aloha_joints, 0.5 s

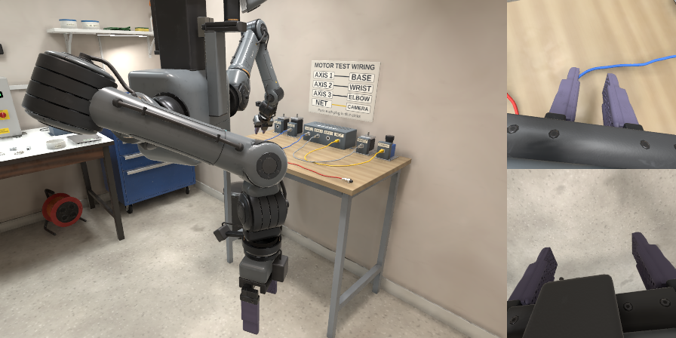R joints -39 117 24 116 -64 11 133, 402 -418 41, 0 0 -100, 0 -100 0, 94. L joints 3 139 -77 129 -43 -22 47, -18 705 84, -40 58 -71, 81 58 1, 30. Torso joints 386. Base. Camera 560 -856 497, -34 87 -36, 93 37 0
[0.056, 2.425, -1.339, 2.251, -0.751, -0.379, 0.812, 0.32, -0.684, 2.050, 0.416, 2.018, -1.122, 0.193, 2.319, 1.00, 0.386, 0.000, 0.000, 0.000]

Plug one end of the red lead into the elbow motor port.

[0.058, 2.361, -1.465, 2.288, -0.829, -0.287, 1.142, 0.32, -0.685, 2.051, 0.417, 2.018, -1.122, 0.194, 2.320, 1.00, 0.386, 0.000, 0.000, 0.000]
